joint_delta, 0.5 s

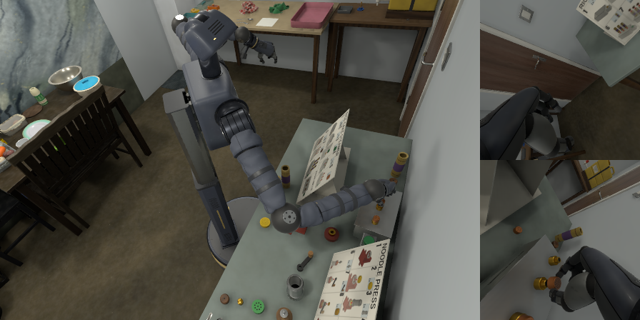R joints 10 60 -14 87 79 -48 -60, 537 -459 962, 27 -23 -93, 65 76 0, 10, tips 15 28 124, 16 63 125, 6 45 65, -10 42 58, -22 41 52. L joints 47 110 -52 138 67 -42 8, 400 399 1172, 22 36 -91, -85 53 0, 32, tips 15 -15 124, 15 -79 126, 6 -43 74, -10 -41 66, -22 -39 59. Torso joints 840. Base. Camera -28 -922 1963, 8 67 -74, 95 -28 -15

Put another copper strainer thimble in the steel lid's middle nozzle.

R498480489476491517478490t501507498i501494498m500500500r500500500l501499501 L500500500500500500500499t500500500i500500500m500500500r500500500l500500500 B500500500
